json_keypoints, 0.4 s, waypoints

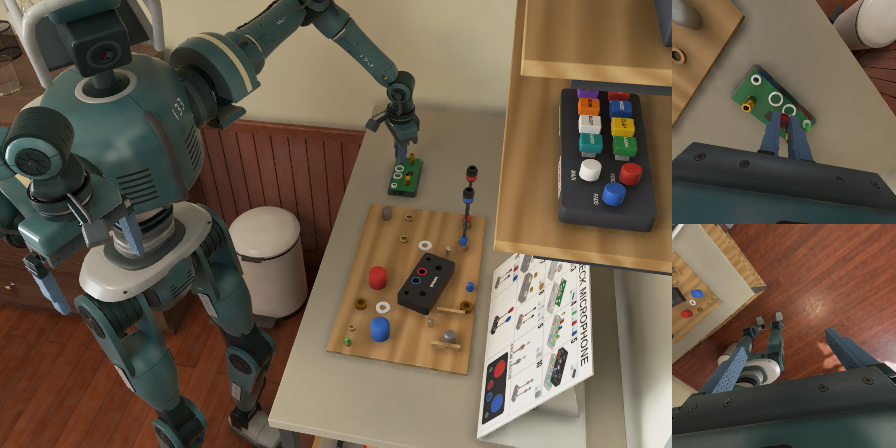R 321 -265 534, 0 0 -100, 0 -100 0, 110. L 204 641 71, 0 1 -100, -81 59 0, 12. Base. Camera 931 -518 1152, -46 55 -69, 80 59 -6
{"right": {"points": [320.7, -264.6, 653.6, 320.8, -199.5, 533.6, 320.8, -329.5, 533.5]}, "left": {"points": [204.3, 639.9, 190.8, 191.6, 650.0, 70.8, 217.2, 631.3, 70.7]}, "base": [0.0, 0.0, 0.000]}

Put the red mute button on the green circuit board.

{"right": {"points": [321.0, -264.6, 653.5, 321.1, -199.6, 533.5, 321.1, -329.6, 533.5]}, "left": {"points": [198.2, 646.1, 176.0, 186.2, 655.2, 56.1, 208.6, 638.4, 55.9]}, "base": [0.1, 0.0, 0.000]}
